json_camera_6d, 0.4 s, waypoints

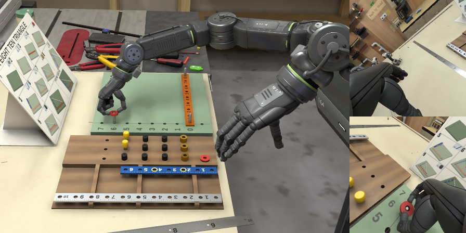R -192 -7 1420, 17 92 35, -95 24 -18, 13, tips 14 21 91, 14 56 92, 5 37 56, -8 35 49, -18 34 45. L 123 48 737, -3 84 54, 98 -7 16, 81, tips 13 10 103, 18 -89 104, 3 -90 105, -11 -90 102, -24 -88 86. Base. Camera 829, 3 -84 -54
{"right": {"position": [-0.192, -0.007, 1.420], "rotation": [0.254, 0.302, -0.919, -0.953, 0.240, -0.184], "gripper": 0.013, "thumb": [0.014, 0.021, 0.091], "index": [0.014, 0.056, 0.092], "middle": [0.005, 0.037, 0.056], "ring": [-0.008, 0.035, 0.049], "little": [-0.018, 0.034, 0.045]}, "left": {"position": [0.123, 0.048, 0.737], "rotation": [-0.175, -0.540, 0.823, 0.984, -0.070, 0.163], "gripper": 0.081, "thumb": [0.013, 0.010, 0.103], "index": [0.018, -0.089, 0.104], "middle": [0.003, -0.090, 0.105], "ring": [-0.011, -0.090, 0.102], "little": [-0.024, -0.088, 0.086]}, "base": [0.000, 0.000, 0.000]}

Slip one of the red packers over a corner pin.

{"right": {"position": [-0.193, 0.003, 1.426], "rotation": [0.253, 0.303, -0.919, -0.953, 0.240, -0.184], "gripper": 0.009, "thumb": [0.014, 0.023, 0.090], "index": [0.014, 0.053, 0.091], "middle": [0.005, 0.037, 0.055], "ring": [-0.008, 0.036, 0.048], "little": [-0.017, 0.034, 0.045]}, "left": {"position": [0.123, 0.048, 0.737], "rotation": [-0.175, -0.540, 0.823, 0.984, -0.069, 0.164], "gripper": 0.081, "thumb": [0.013, 0.010, 0.103], "index": [0.018, -0.089, 0.104], "middle": [0.003, -0.090, 0.105], "ring": [-0.011, -0.090, 0.102], "little": [-0.024, -0.088, 0.086]}, "base": [0.000, 0.000, 0.000]}
